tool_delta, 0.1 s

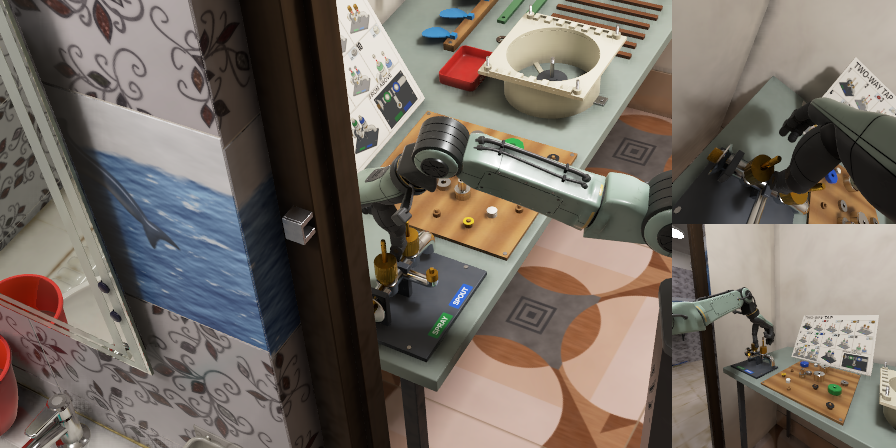R -74 1241 1263, 0 100 0, -84 0 54, 66, tips 17 16 149, 31 101 150, 8 101 150, -13 48 79. Camera 1347, -7 68 73, 99 10 0

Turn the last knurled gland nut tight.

R528489501500500500506t503494500i500500500m500499500r500500499
